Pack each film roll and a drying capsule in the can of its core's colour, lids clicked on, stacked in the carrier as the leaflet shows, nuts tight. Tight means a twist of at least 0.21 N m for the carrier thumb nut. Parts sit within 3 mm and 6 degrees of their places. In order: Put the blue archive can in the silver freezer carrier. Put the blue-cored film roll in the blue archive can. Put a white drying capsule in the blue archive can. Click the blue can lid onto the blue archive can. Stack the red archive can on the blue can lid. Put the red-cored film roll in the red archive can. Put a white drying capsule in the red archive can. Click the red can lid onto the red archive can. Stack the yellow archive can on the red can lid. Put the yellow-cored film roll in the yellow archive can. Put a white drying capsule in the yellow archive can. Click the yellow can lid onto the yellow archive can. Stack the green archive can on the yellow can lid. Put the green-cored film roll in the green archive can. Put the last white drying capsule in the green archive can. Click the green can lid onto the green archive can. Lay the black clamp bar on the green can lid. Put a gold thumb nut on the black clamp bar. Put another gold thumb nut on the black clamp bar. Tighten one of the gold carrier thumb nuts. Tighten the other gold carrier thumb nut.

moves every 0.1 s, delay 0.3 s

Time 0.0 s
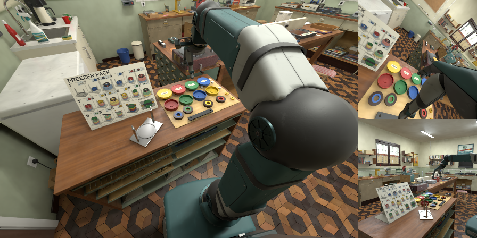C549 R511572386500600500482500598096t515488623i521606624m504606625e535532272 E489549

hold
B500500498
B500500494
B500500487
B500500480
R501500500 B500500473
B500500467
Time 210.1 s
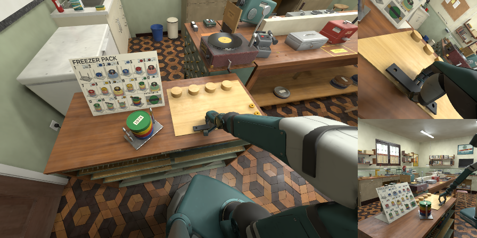C556 R540644334506600501484500599023t515529624i521567625m504567625e550530243 E530556

R485462505500496500500
R470469509500493501500
R456478511500490501500
R449483511499489501500
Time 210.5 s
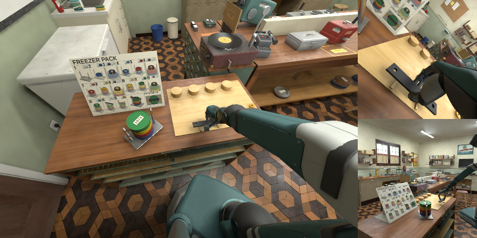C556 R538632335506600501482500598023t515529624i521566625m504567625e551529236 E530556

R446484508499488501500
R444485504500488501500
R444486501500489502500
R444486498500489502500
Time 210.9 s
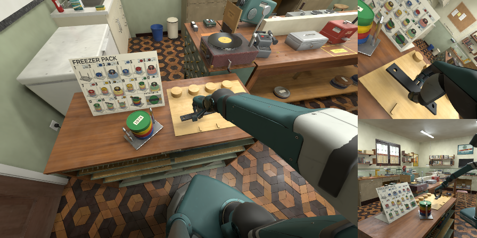C556 R519622340505600501468501595023t515529624i521566625m504567625e551529236 E530556

R444486495500489502500
R444485492500490502500
R444486489499490501500
R445486487499489501500
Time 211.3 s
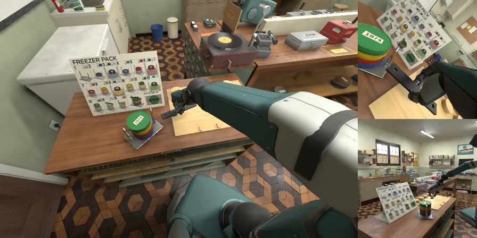C556 R496616340503600502452500588023t515529624i521566625m504567625e548530242 E530556

R446487484500490501500
R448487481500490502500
R451488481500491501500
R459491483499493501500
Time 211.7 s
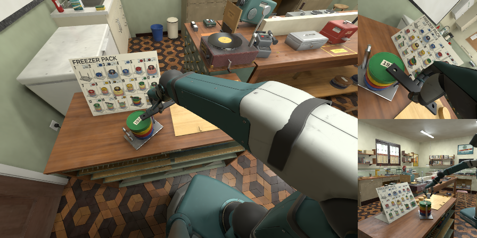C556 R473609337502600501439501579023t515529624i521566625m504567625e543531246 E530556

R470494486499495501500
R484496491500497501500
hold
hold
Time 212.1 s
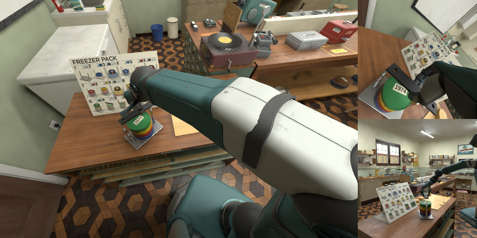C556 R455604330501600501430500571023t515529624i521566625m504567625e538532249 E530556

hold
R499500499
hold
hold
hold
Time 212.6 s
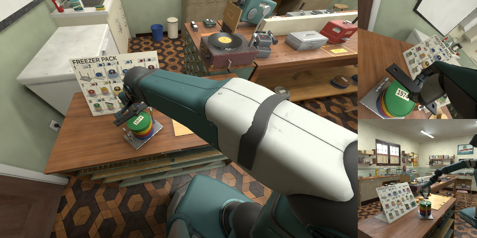C556 R452604328501600501429500570023t515529624i521566625m504567625e537532249 E530556

R500509500500499500500t501518495
R500516499501498499500
R500515499
R501511499
R501507500
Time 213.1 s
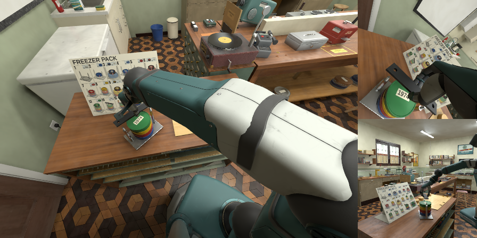C556 R452605328501600501428500570023t515529624i521566625m504567625e536532250 E530556

R500506500
R500506500
R500506500
R500506500
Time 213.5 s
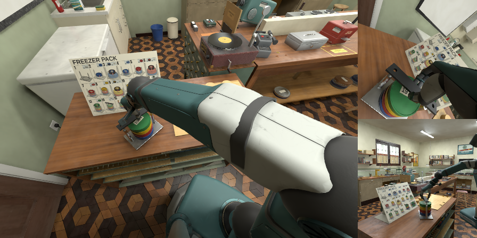C556 R452611328501600501427500569023t515529624i521566625m504567625e535532251 E530556

R500507500
R500509500
R500509500
R501506500
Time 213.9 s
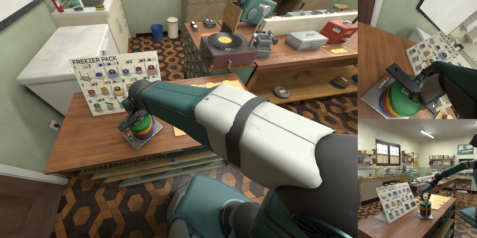C556 R452614328501600501427500569023t515529624i521566625m504567625e535533251 E530556

hold
hold
hold
Rt500510498i500494499m500497499
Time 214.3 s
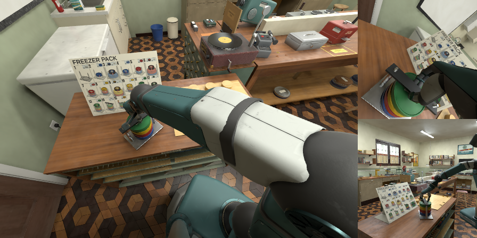C556 R452617328501600501427500569023t515529624i521566625m504567625e534533252 E530556

Rt500501500i500499500m500499500
Rt500498500i500502500m500502500
Rt500496500i500504500m500504500
Ri500504500m500504500
hold
Rt500498500i500501500m500501500
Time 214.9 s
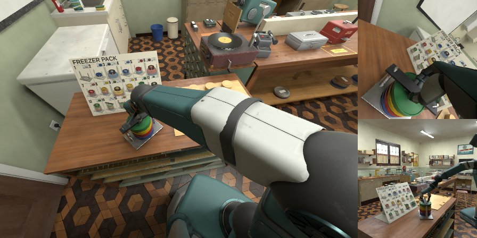C556 R452617328501600502427500569026t515527625i521567625m504568625e534533252 E530556

hold
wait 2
R500488500t500497500i500502500m500502500
R501476501
R510472509500503500500
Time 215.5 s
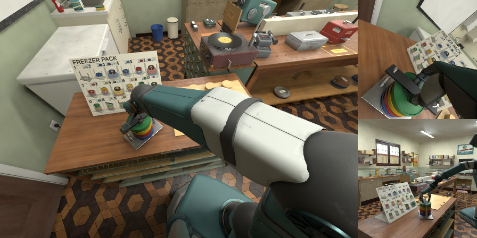C556 R452617328501600502427500569033t515523625i521571625m504571625e534533252 E530556

R519474519500506500500
R530487528500508500500
R538500533500510500500
R542506534500512500500
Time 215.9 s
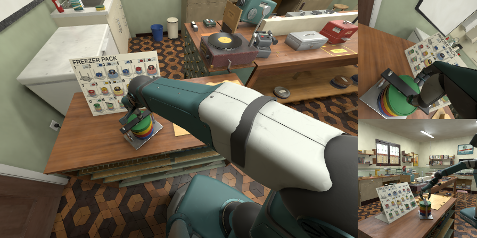C556 R454609330501600502429500570037t515521625i521573625m504573625e536532251 E530556

R544507534500512500500
R547507532500512500500
R548507530500511500500
R549507528500511499500
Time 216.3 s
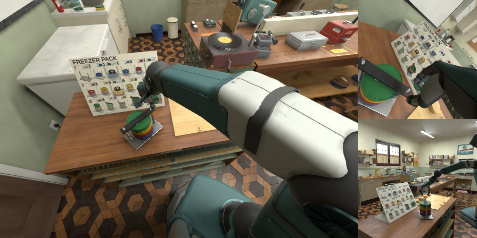C556 R469606343501600501440500580038t515520625i521573625m504573625e539532252 E530556

R551507526500511500500
R552507524500512500500
R553507521500512500500
R554507519500511500500
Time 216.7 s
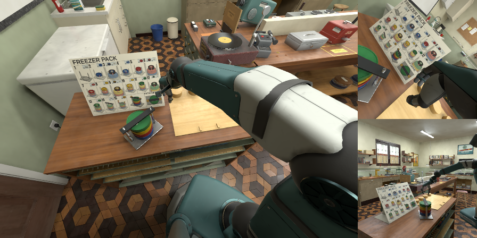C556 R488609355501600500455500589038t515520625i521573625m504573625e541532255 E530556

R555507517501511500500
R556507514501512500500
R556506512500512500500
R557507510500511499500
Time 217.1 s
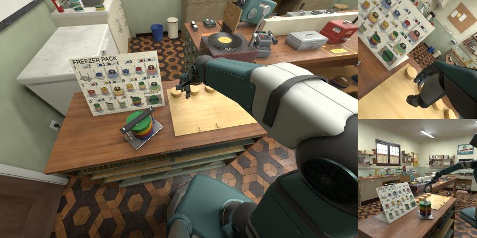C556 R510612364501600500472500596038t515520625i521573625m504573625e545532257 E530556

R557507507500511499500
R557507504500512500500
R557507502500512500500
R557507500500512500500
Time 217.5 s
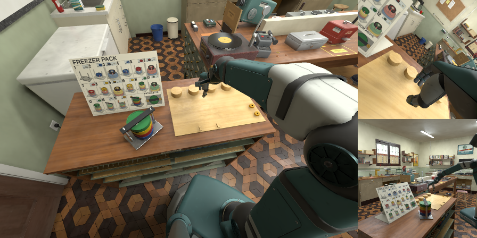C556 R533615369501600500489500599038t515520625i521573625m504573625e548533258 E530556

R557507498500512500500
R557507495500511499500
R557507492500511499500
R557506489500512500500
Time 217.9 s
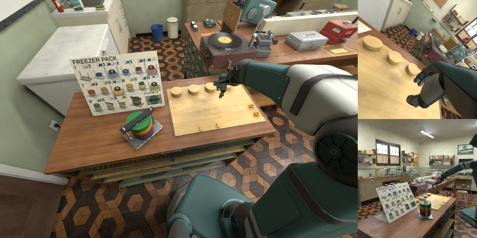C556 R556618370500600500507500600038t515520625i521573625m504573625e553533259 E530556

R556506487500512500500
R556507485500511499500
R554508483500511499500
R552509481500511500500
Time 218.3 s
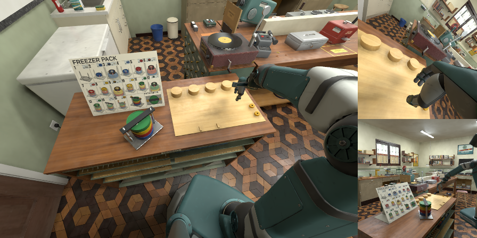C556 R580621367500600500524500597038t515520625i521573625m504573625e557533260 E530556

R547511480500511500500
R534516485500507499500
R520518491500504499500
R510512495
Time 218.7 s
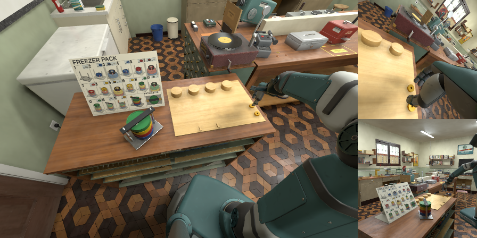C556 R602624360500600500541500591038t515520625i521573625m504573625e562534259 E530556

hold
hold
hold
hold
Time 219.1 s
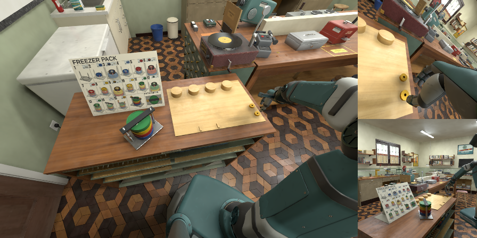C556 R611630356500600500548500588038t515520625i521573625m504573625e565535261 E530556

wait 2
R500509500
R499518500
R499523501
R500523501
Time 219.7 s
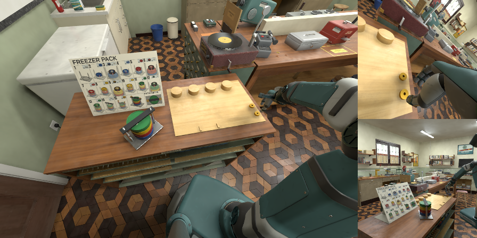C556 R612631356500600500548500588038t515520625i521573625m504573625e565535261 E530556

R500521500
R500517499
R500509500
R500503500
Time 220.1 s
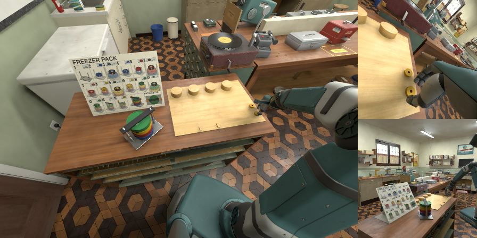C556 R612641356500600500548500588038t515520625i521573625m504573625e567537265 E530556

hold
hold
Rt501506500i500495500m500495500
hold
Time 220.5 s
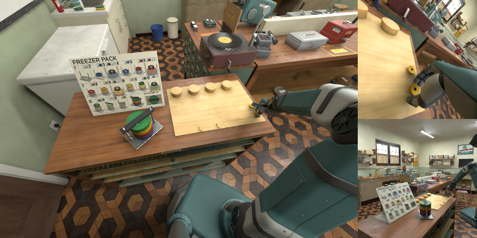C556 R612644356500600500548500588038t515520625i521573625m504573625e568538267 E530556

Rt500506500i500495500m500495500
Rt500505500i500495500m500495500
Rt500505500i500495500m500495500
Rt500500499i500497500m500495500
Rt500503499m500499499
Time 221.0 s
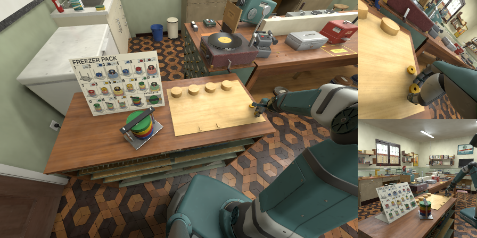C556 R612644356500600500548500588027t515526625i521568625m504568625e568538267 E530556

Rt501509498i500495499m500499499
Rt501515497i500493498m500498499
Rt501515496i500492497m500496498
R500498500i500490497m501495498
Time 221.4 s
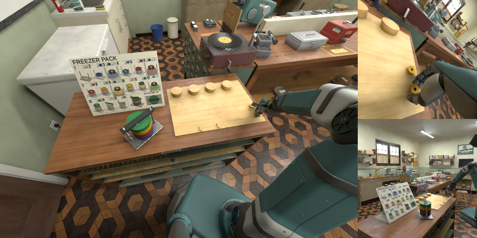C556 R612644356500600500548500588024t515526624i521566626m504565625e568538267 E530556

R500488500t501509498i500493498m501496499
R499476500
R492467502500498500500m500496499
R483464504500496500500t501510498
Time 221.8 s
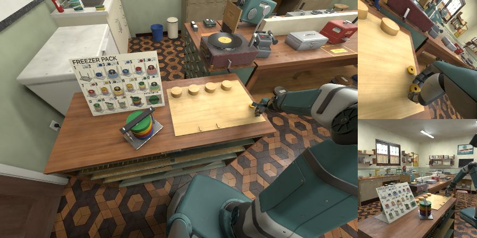C556 R612643356500600500548500588022t515528624i522565625m504566625e568538267 E530556

R468472506500493500500
R455483508500491500500
R449489508500490500500
R446490506500489500500t502512497i499492498
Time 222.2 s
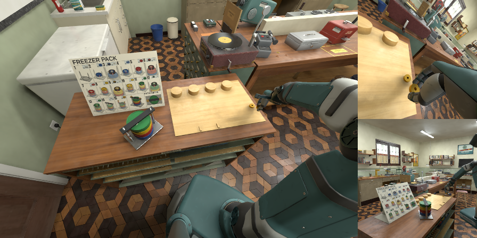C556 R606630357500600500544500590022t515528625i522565625m504565625e564535261 E530556

R445489503500489500500t502514496m500495498
R445489501500489501500i499491498
R444490498499489501500
R444490496500488501500
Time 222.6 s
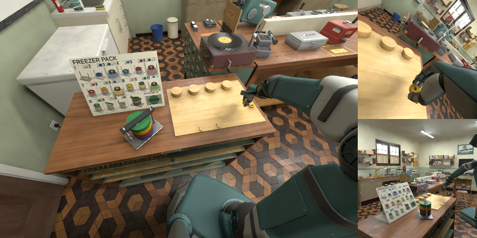C556 R585624360501600500528499596022t515528625i521565625m504565625e558532256 E530556

R445490494500488500500
R445490491500488501500
R445489488500488501500
R445489485500488501500
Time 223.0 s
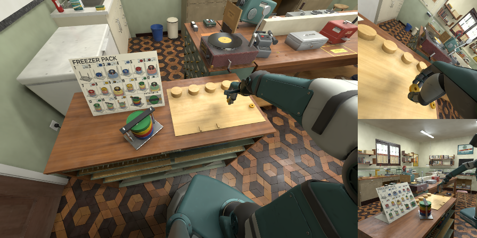C556 R562620359501600500511500599022t515529624i521565626m504565625e553531250 E530556

R446489483499488501500
R448489481499488501500
R449489477500487500500
R449489475500487501500
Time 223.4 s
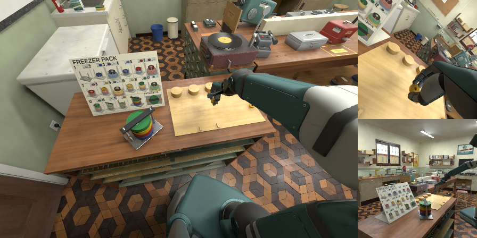C556 R539615353500600500493500600022t515529624i521565626m504565625e550530243 E530556

R450488472500487501500
R452488470500487501500
R455488467499487501500
R455488466499487501500
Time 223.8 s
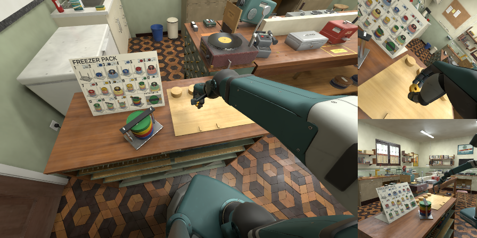C556 R519610343500600500474500597022t515529624i521565626m504565625e551529236 E530556

R455489467499486501500
R453490469499486500500
R449493476499487501500
R445496485500487501500
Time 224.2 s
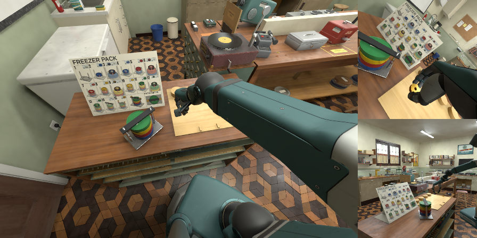C556 R500605330500600501455500590022t515529624i521565626m504565625e553530229 E530556

R443498491500488501500
R443500494499489501500
R443500492500490501500
R443501490500490501500
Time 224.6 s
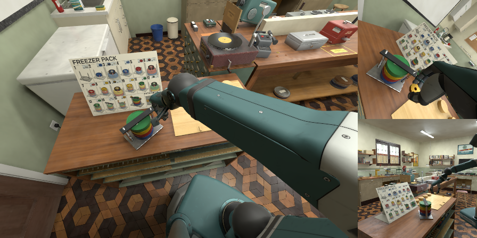C556 R479602322501600500438500579022t515528624i521565626m504565625e553530232 E530556

R445501488500490501500
R449500487500491501500
R459500487500493501500
R470500489500495501500
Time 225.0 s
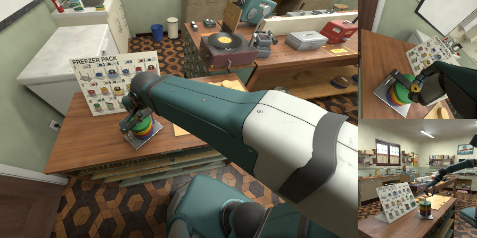C556 R456602320501600500427500568022t515529624i521565626m504565625e543530242 E530556

R483500493t501511497i499492497
Rt501510498i499493498m501496499
Rt501509498
hold
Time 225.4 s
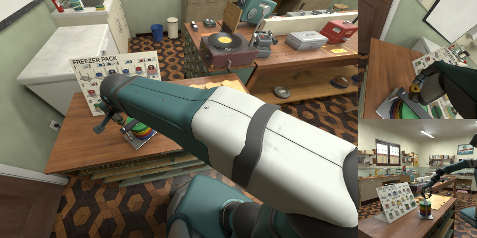C556 R440602315500600500421500561022t515528624i521565626m504565625e535532248 E530556

hold
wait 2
R501509499
R501518499
R500518499
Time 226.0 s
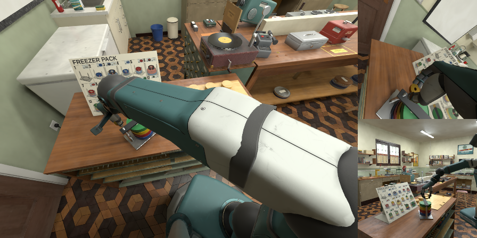C556 R439602315500600500421500561022t515528625i521565625m505565625e534532248 E530556

R500514499
R501510500
R501506500
R500504500
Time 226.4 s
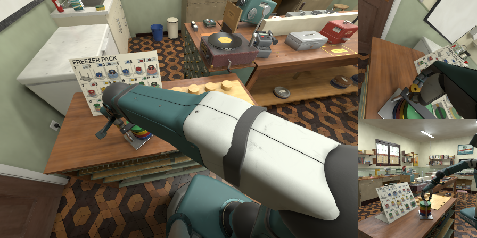C556 R440608315500600500421500561022t515528625i521565625m505565625e533532248 E530556

R500505500
R500505500
R500505499
hold
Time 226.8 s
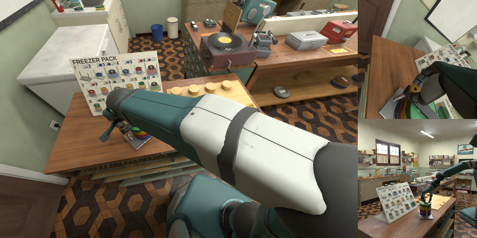C556 R440611315500600500421500561022t515528625i521565625m505565625e532533249 E530556

hold
Rt501509498i500495499m500497499
Rt500503500i500498500m500499500
Rt500499500i500501500m500501500
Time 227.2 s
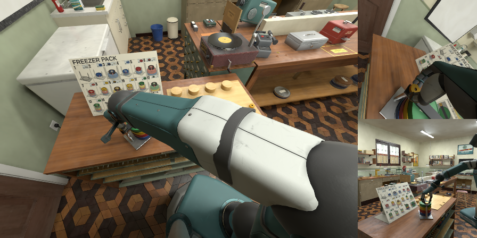C556 R440613315499600500421500561023t515527625i521565626m504566626e532533249 E530556

Rt500497500i500503500m500503500
Rt500495500i500505500m500505500
Rt500493500i500507500m500507500
Rt500496500i500505500m500505500
Rm500502500
hold
Ri500499500
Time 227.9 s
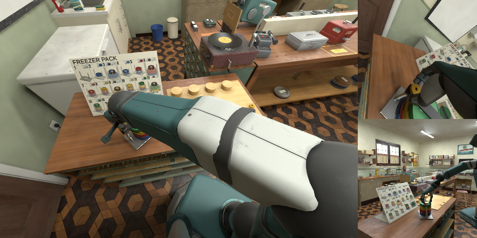C556 R440613314500600500421500561035t515522625i521571626m504572626e532533249 E530556

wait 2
R501488501t500499500i500501500
R503477505
R513480518500504500500
R523490533500509500500
R530498541500511500500
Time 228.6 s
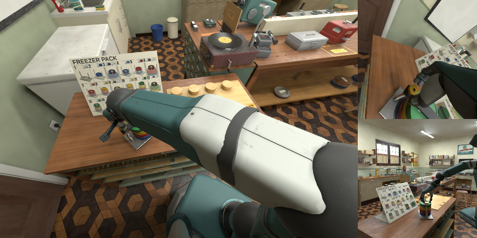C556 R440610315500600500421500561037t515521625i521572626m504573626e533533249 E530556

R534503543500511500500
R537506542500511500500
R540507541500511500500
R542507539500511499500
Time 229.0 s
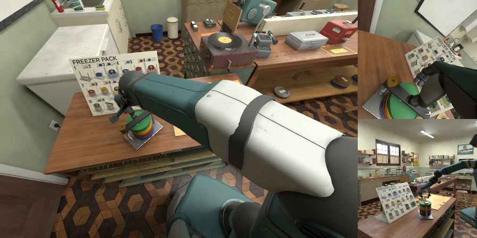C556 R450606329500600500429500571038t515520625i521573626m504573626e535532250 E530556

R543506538500511499500
R545506536501511500500
R547506534501511500500
R548506532501511500500
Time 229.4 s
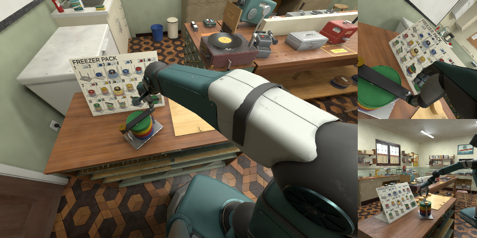C556 R467609346500600499442501582038t515520625i521573626m504573626e536533255 E530556

R549506531500511500500
R551507528500511499500
R552507526500511499500
R553506523501511500500
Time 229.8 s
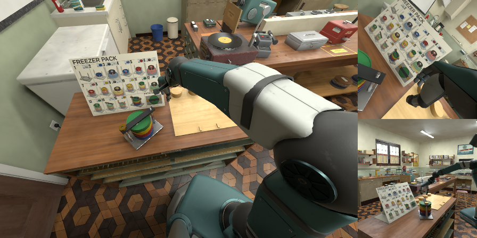C556 R486611360499600500457500590038t515520625i521573626m504573626e539534258 E530556

R553505521501511500500
R555506519500511499500
R555507517500511499500
R556506514500511499500
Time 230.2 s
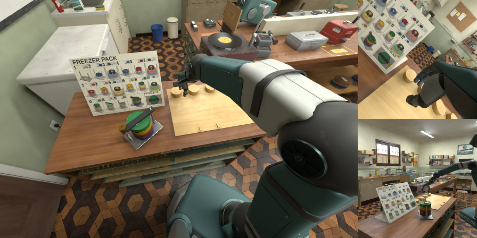C556 R508614370499600500473500596038t515520625i521573626m504573626e542534262 E530556

R556505511500511499500
R557506510501511500500
R557506508501511500500
R557506504500510499500
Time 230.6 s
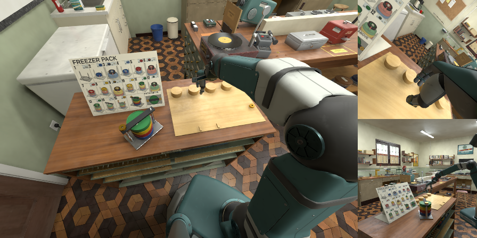C556 R531617377500600499489501599038t515520625i521573626m504573626e547535265 E530556

R557506502500510499500
R557506500500511500500
R557505498500511500500
R558505496500510499500
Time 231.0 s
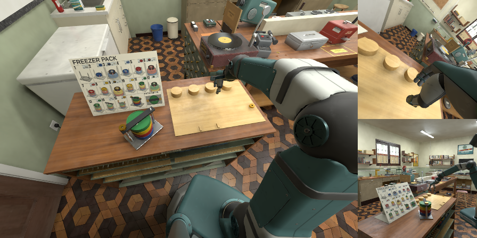C556 R554619379500600500506500600038t515520625i521573626m504573626e552536267 E530556

R557506493500510499500
R556506491500511500500
R556506488500511500500
R554507486500510499500
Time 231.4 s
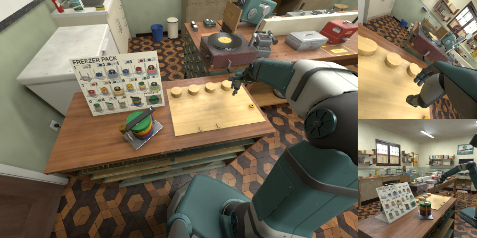C556 R578622378500600500522500598038t515520625i521573626m504573626e558537269 E530556

R549510486500509499500
R536515489500507499500
R521518493
R510512496500502499500
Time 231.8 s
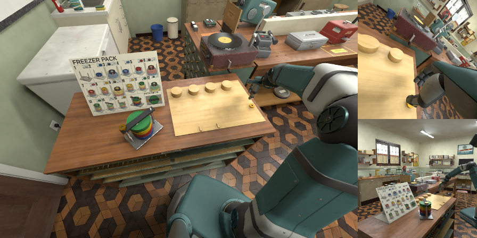C556 R601625373500600500537500593038t515520625i521573626m504573626e564538269 E530556

R504504498500501500500
hold
hold
hold
